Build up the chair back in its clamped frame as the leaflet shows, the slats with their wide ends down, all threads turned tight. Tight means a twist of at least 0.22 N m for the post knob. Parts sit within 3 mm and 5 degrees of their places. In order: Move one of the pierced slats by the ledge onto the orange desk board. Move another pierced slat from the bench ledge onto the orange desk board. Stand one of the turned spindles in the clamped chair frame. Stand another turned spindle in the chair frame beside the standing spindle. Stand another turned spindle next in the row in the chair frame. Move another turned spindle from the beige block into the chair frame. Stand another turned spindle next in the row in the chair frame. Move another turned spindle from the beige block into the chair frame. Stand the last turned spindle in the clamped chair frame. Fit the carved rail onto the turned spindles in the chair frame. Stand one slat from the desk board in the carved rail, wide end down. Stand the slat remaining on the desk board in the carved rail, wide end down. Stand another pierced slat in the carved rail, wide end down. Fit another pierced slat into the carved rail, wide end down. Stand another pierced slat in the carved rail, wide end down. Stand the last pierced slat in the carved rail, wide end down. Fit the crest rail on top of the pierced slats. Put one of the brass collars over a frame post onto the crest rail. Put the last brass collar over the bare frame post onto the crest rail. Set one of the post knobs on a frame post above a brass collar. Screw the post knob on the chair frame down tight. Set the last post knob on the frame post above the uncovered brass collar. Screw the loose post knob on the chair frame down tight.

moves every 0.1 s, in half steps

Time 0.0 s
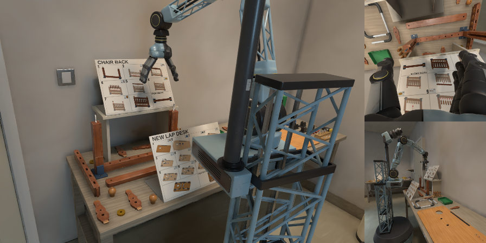C520 R469564573500600501408500460152t500408676i530590678m500590678r470590678e557456505

hold
R498504495499506502500t500503500i500497500m500497500r500497500
R491510488501516504500t500507500i500493500m500493500r500493500
R488518481501526509500t500510500i500490500m500490500r500490500
R484522473500534511500t500511499i500490499m500490499r500490499
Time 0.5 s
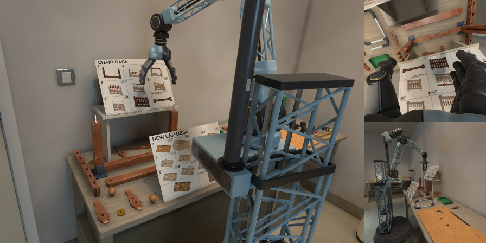C520 R467567570495600501404496474142t500416677i530581679m500581679r470581679e557456504

R481526470498542512500t500509499i500490499m500490499r500490499
R478532466497546514500t500508500i500490500m500490500r500490500
R477536464496548516500t500507500i500489500m500489500r500489500
R476534461495550515500t500506500i500489500m500489500r500489500
R476534461494550517500t500507500i500488500m500488500r500488500
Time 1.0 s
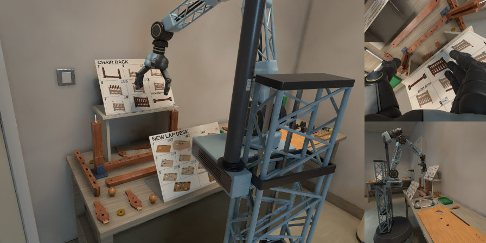C520 R460575560483599502403483519115t500427676i530565678m500565678r470565678e558455500

R474538465494550517500t500507499i500488500m500488500r500488500
R476540466492548516500t500508499i500488500m500488500r500488500
R476540466490548516500t500509499i500488500m500488500r500488500
R476542468489548517500t500509500i500489500m500489500r500489500
R476542468489548517500t500510500i500489500m500489500r500489500
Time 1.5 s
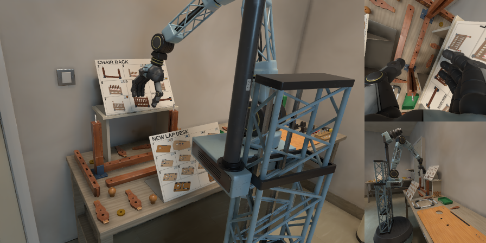C520 R453587551470595505426473562086t500438676i530548678m500548678r470548678e556455497

R472542466488548517500t500511500i500488500m500488500r500488500
R470542466488548517500t500511500i500488500m500488500r500488500
R465544466487548519500t500511500i500488500m500488500r500488500
R462546465487548519500t500511500i500488500m500488500r500488500
R462558469487546519500t500511500i500488500m500488500r500488500
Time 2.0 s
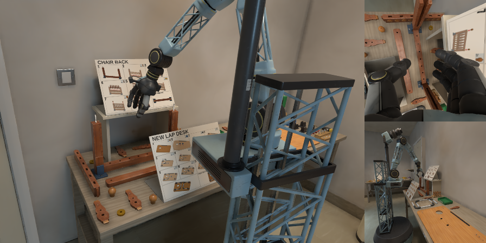C520 R444599542458590510466474591054t500453676i530530678m500530678r470530678e550456498

R467568475486546521500t500512500i500488500m500488500r500488500
R477580487486546521500t500512500i500495500m500495500r500495500
R486592497489546519500t500512500i500495500m500495500r500495500
R492586505496538516500t500512500
R496566511505528508500t500512500i500498500m500498500r500498500e439530522
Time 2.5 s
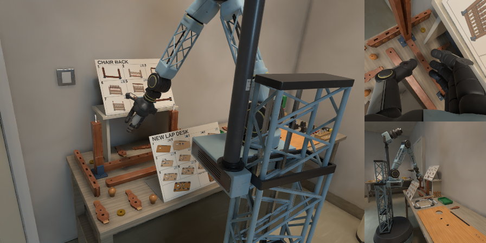C520 R438621540450584521508480598028t500469676i530521678m500521678r470521678e534463508

R500550513511522504500t500503499i500497499m500497499r500497499e442526507
R498546516516520504500t500501500i500499500m500499500r500499500e442528507
R490560528512528507500t500502500i500500501m500500501r500500501e425544513
R480578544509536512500t500504500i500501500m500501500r500501500e399562514
R470586553508536514500e394576523
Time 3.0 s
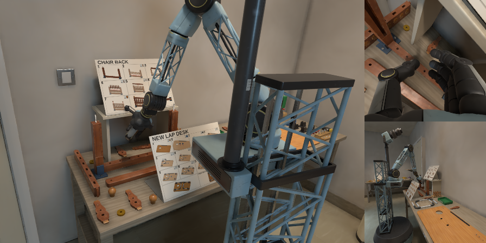C520 R435638549453577542535473590022t500475676i530520678m500520678r470520678e515474511

R468586559508530513500t500505499i500497499m500497499r500497499e403584537
R473582563509526512500t500500501i500501500m500501500r500501500
R475578568510524512500t500501500i500499500m500499500r500499500
R479570575514524514500i500501500m500501500r500501500
R484558586517524517500t500501500
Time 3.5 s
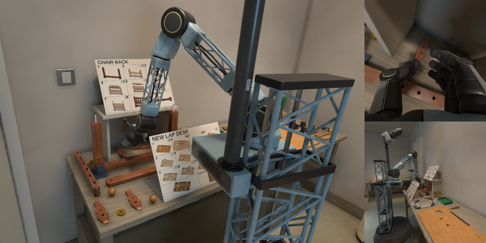C520 R429658568456567560559470575020t500477676i530520678m500520678r470520678e493497522

R490544592517520519500
R495532596512518519500
R493524595503512514500
R488522585495506507500
R487520572489502502500
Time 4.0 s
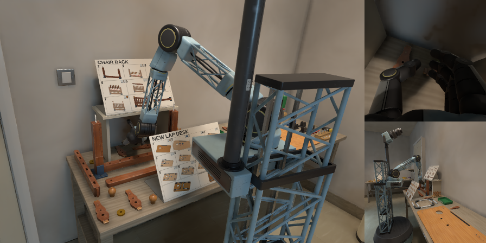C520 R426666592457559568570475566019t500477676i530520678m500520678r470520678e489513536

R486520561485502499500
R487514548485500499500
R489510536488498498500
R494506521492498499500
R497502508
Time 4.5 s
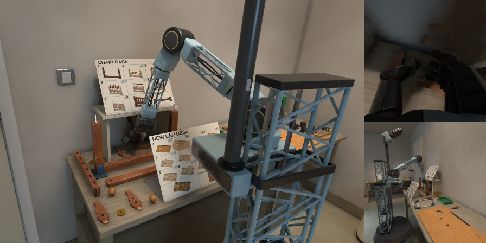C520 R423670602458567561570481569019t500477676i530520678m500520678r470520678e493515544

hold
hold
R501514503
R503528503499500497500e490520505
R503528503e489520502
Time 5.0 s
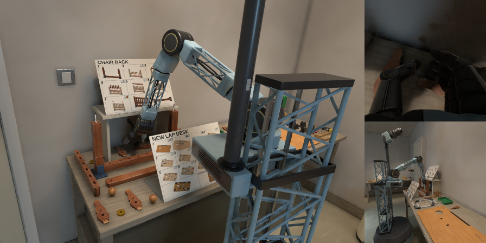C520 R424674602459568561570481569019t500477676i530520678m500520678r470520678e493518545

R502516501e494514504
R504508495e499506504
R509506488e498502499
R515506476e499496496
R519504466r500500501e501494496
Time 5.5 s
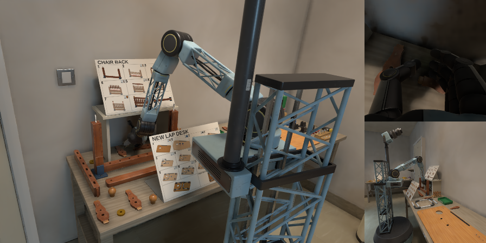C520 R426675599458567561570480569019t500477676i530520678m500520678r470521678e492519545

R523504466e501494496
R525504467e501494496
R529506468r500498500e504494499
R531506469e506494502
R533504474e507494505
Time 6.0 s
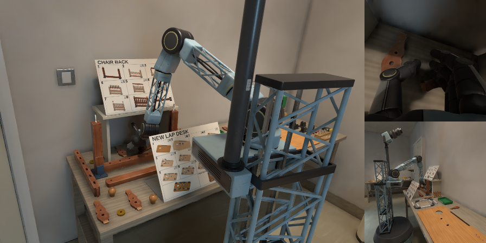C520 R433674591458567561570480569019t500477676i530520678m500520678r470522679e493516543

R534504476r500497499e509496505
R537506480e510496508
R538504482e510496508
R541504487e511496510
R541504492
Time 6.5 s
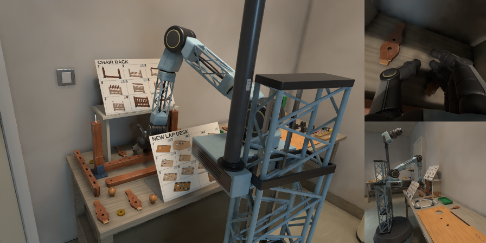C520 R442675587458567561570480569019t500477676i530520678m500520678r470518677e495514545

R543504494500500500500r500501501
R537504497
R522504499r500503501
R506500500
R500484500r500504502
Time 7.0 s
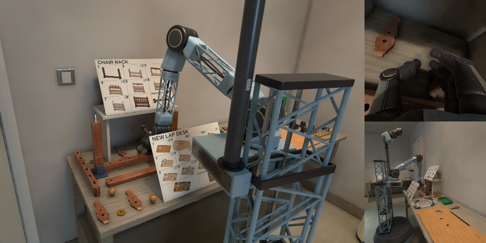C520 R448674586458567561570480569019t500477676i530520678m500520678r470519678e497513547

R500466500r500504502
R500470500r500501500
hold
hold
R501500498
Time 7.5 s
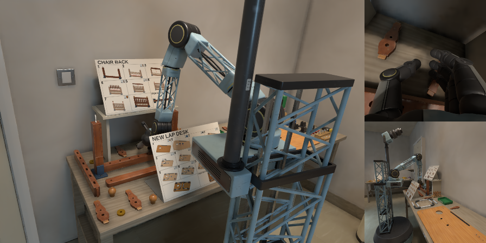C520 R448670587458567561570480569019t500477676i530520678m500520678r470521678e500509545

hold
hold
R501498498
R501498498
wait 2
Rt500497502i500506502m500504502r500505502
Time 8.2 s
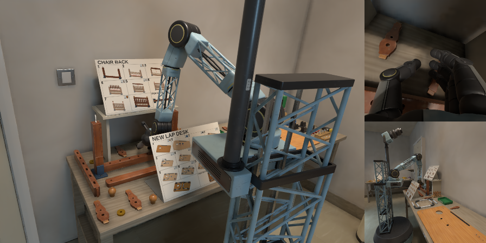C520 R448669586458567561570480569020t500477676i530520678m500520678r470521678e500509545

Rt500480506i500522505m500520505r500522505
Rt500460507i500559503m500544506r500570499
Rt500442501i500582489m500555501r500582488
Rt500448496i500573481m500552495r500570480
Rr500538482
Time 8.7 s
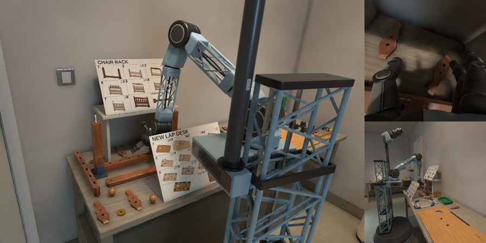C520 R448669586458567561570480569137t500421681i530606671m500581681r470606670e500509545

Rt500481494i500518489r500518489
Rt500489496i500513490r500511492
Rt500494497i500510491r500509493
R497496497501496496500t500500499i500508493m500497500r500507494
R491488490504490489500t500506500m500493500
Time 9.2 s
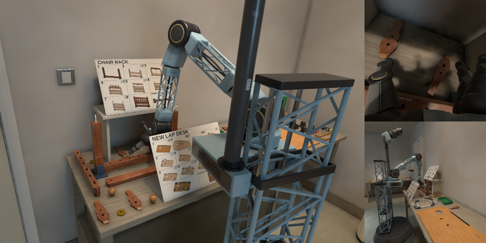C520 R447669585458568561568478570152t500409676i530624658m500588679r470623658e499508544

R483480483509484482500t500509500m500490500
R476474478513478477500t500511499m500490499
R474468473515474469500t500510499m500490499
R470458470517472464500t500508500m500490500e478462415
R469454469520474463500t500507500m500490500e487462425
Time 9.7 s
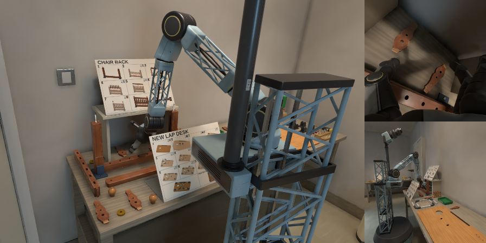C520 R440660579463570561541453578125t500423676i530625657m500572678r470624657e493500527

R472454473520476463500t500506500m500489500e490468433
R474458471518476462500t500507500m500489500e490470433
R481468472514474461500t500507500m500488500e487476429
R490480475511470459500t500508500m500488500
R499494478505464462500t500508500m500488500
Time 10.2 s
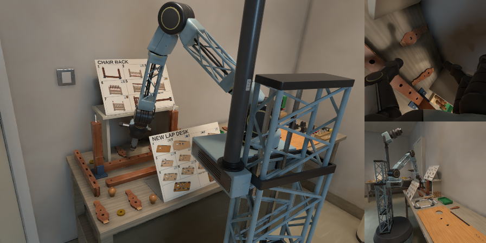C520 R435652572472573563499434575099t500433676i530625657m500555678r470624657e491493509

R507502481503462463500t500509500m500488498
R513506488502462465500t500509500m500488493
R518506496502460467500t500509500m500489488
R529506513503460469500t500509499m500489484
R537506528507460469500t500509500m500496493
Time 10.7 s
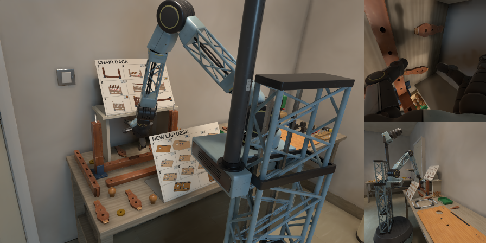C520 R441653571475579555452440564068t500445676i530625657m500536664r470624657e490491502

R533512531510460467500t500509498m500496494
R528516529512460468500t500510493
R523518532512460468500t500511487m500498497
R523522536510462467500t500511484
R524528541507462469500t500509492i500500501m500498499
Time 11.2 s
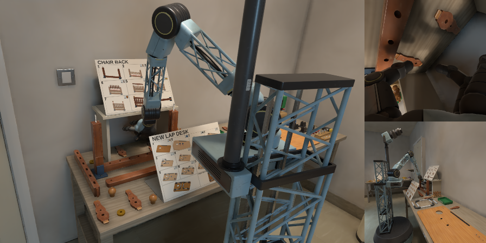C520 R448658580479581555416457532049t500461663i530625657m500533660r470624657e486495502

R523532547507460469500t500507500i500495504m500489496r500497503
R526538556505460470500t500497503i500499500m500501500r500501500
R526540556502462471500t500499497m500503501
R524538556501464475500t500499496i500503497r500501499
R523534549501468479500t500501496i500506495
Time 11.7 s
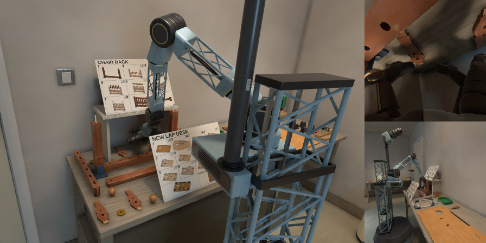C520 R454669595483585550402482497046t500464659i530619662m500533660r470624657e483504513

R520530544501472481500t500501498
R517524536500476483500i500504497
R515518529500482487500i500503497
R510512521500488494500
hold
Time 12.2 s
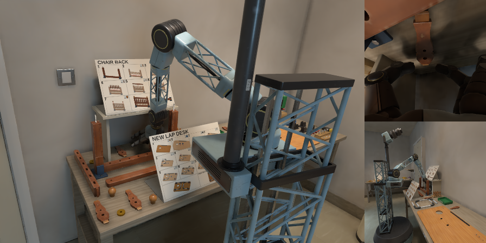C520 R458674603485587548402494480046t500464658i530624657m500533660r470624657e484509523

R502502501500498500500
hold
hold
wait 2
R499500502
hold
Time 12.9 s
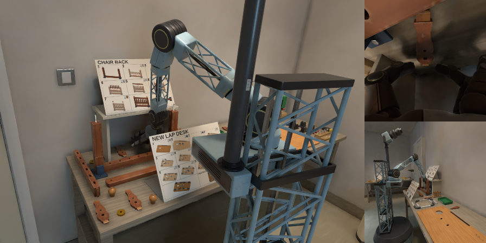C520 R458674603484586548402494480046t500464658i530625657m500533660r470624657e484509523

hold
hold
R503516492501494498500
R504534482501486498500
R504536482500484500500
R503526486500488500500
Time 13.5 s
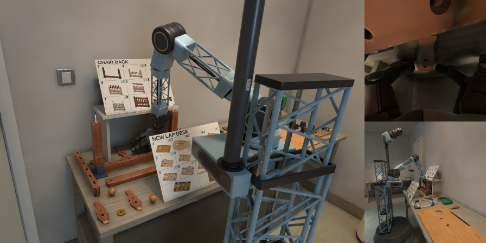C520 R459680600482587547404495472046t500464658i530625657m500533660r470624657e484512527

R501514492500494500500
hold
hold
hold
Rm500498500
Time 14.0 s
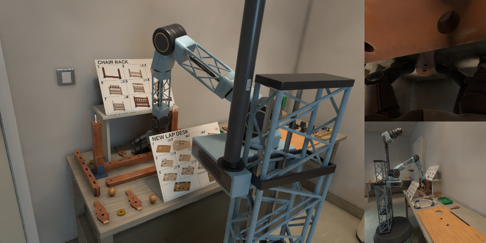C520 R459682599480587546405495469045t500465658i530625656m500533660r470624657e484513528

Rt500503500m500495500
hold
Rt500504500m500495500
Rt500506500m500495500
Rm500495500
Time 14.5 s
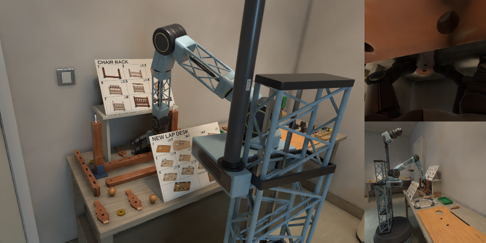C520 R459682599480587546405495470036t500468658i530625656m500528661r470624657e484513528

Rt500499500m500499499
R500502500t500503499i500496503m500493497r500497503
Rt500506497i500493506m500487494r500493506
Rt500509496i500493506m500484492r500493506
Ri500493506m500484493r500492506
R502502501t500511495i500492506m500484493r500492506
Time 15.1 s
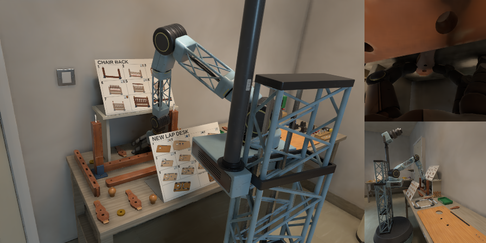C520 R459682599480587546405494469035t500468658i530623659m500527660r470617663e484513529

Rr500492506
Ri500492506r500492505
Rt500511495r500492505
Ri500506495r500507495
Ri500508493r500509494
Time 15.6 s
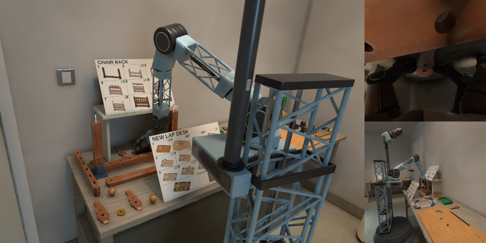C520 R459681599479587546405494469035t500468658i530621660m500527660r470608669e485513529

Ri500508493
Ri500505495r500509493
Ri500500499r500508493
Ri500499500r500508493
Ri500498502r500506495
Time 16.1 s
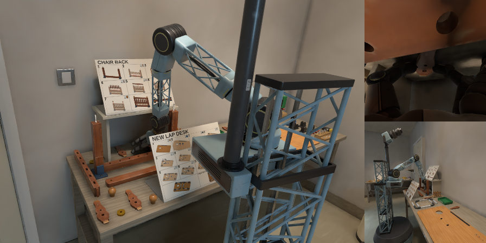C520 R459682599480587546405495469035t500468658i530626654m500527660r470622659e484513528

hold
hold
hold
R496480499499500502500
R486462497500500506500
R465452490500502517500
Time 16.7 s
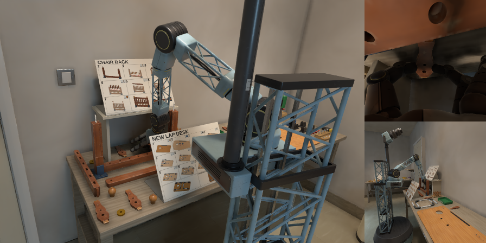C520 R457678599479586546405493469032t500470658i530627655m500525659r470626655e486510527

R450454480499508525500
R458448457494516523500
R482440434489520517500
R519446420498510506500
R548460420509496493500
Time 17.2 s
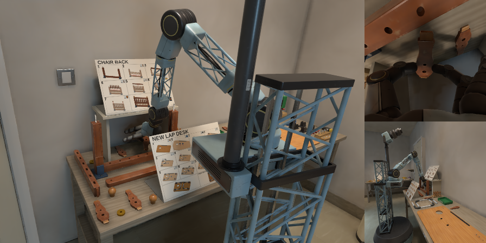C520 R451663585470584546405476481032t500470658i530627655m500525659r470626655e493496520

R559464432514490484500e494462411
R559458449515488482500e497464409
R553452466511492481500e500466406
R539446476506500483500
R531442484502504484500
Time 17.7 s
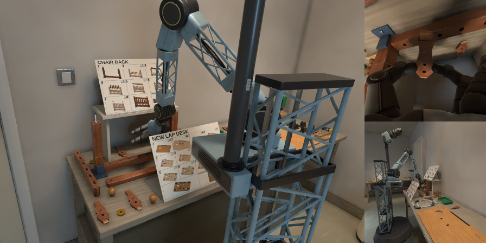C520 R465651572478582553404492472032t500470658i530627655m500525659r470626655e494486497

R530444488499506485500
R529450485499506485500
R528454482498506487500
R528456482498504487500
R530456483498504487500
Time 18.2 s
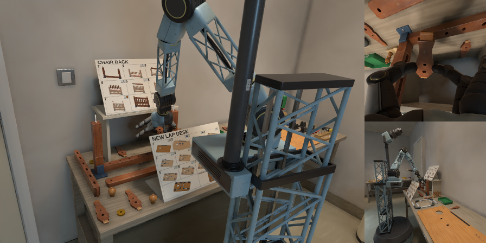C520 R473637568490585552403503476032t500470658i530627655m500525659r470626655e497480474

R530456481500506487500
R531454479500506487500e507504411
R533454480498504487500e514500422
R545446480499506485500e525494426
R556440476500508483500e532492424
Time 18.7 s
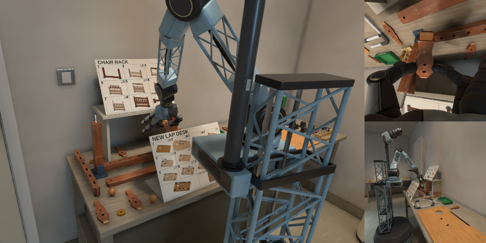C520 R482624562502586551403513481032t500470658i530627655m500525659r470626655e502477454

R567434480500512483500
R577434488502516484500
R584438503505522485500
R589444518509528488500e483532441
R590456533503532486500e464534476
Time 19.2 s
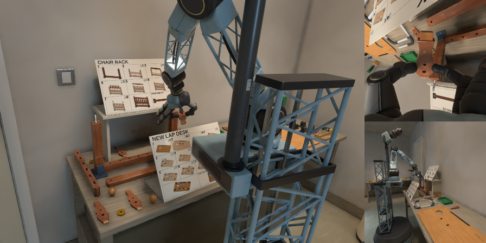C520 R504607560520584551403524497032t500470658i530627655m500525659r470626655e509477437

R591466544492532482500e457524525
R595474549487528484500e464510559
R599482551487524489500
R601490543493518495500
R603494539501510504500
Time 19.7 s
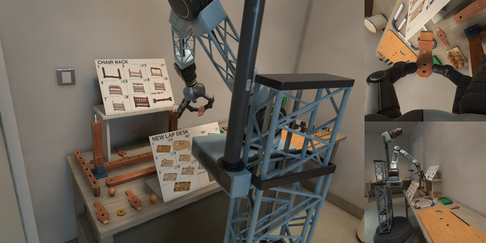C520 R530602572538585536408534517032t500470658i530627655m500525659r470626655e503477452

R603494540502502507500
R601492545501494504500
R592494551500490500500e547466570
R587494549498490499500e542472571
R577500545498490499500
